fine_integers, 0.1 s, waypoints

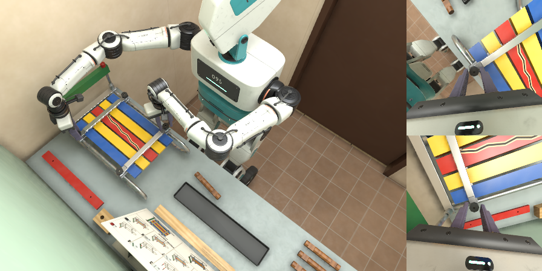R 612 -366 150, 0 0 -100, 40 92 0, 36. L 332 -118 151, 0 0 -100, 90 -43 0, 36. Base. Camera 711 422 1255, -36 -31 -88, -67 74 2
61243,-36577,14991,-6475,-30736,-28,3630,33224,-11784,15096,26533,16789,-58,3557,0,0,0

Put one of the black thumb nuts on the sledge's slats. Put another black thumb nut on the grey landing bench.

61271,-36610,14977,-16301,-26869,-26,3629,33221,-11800,15041,30591,7133,-68,3557,-25,-2,-1
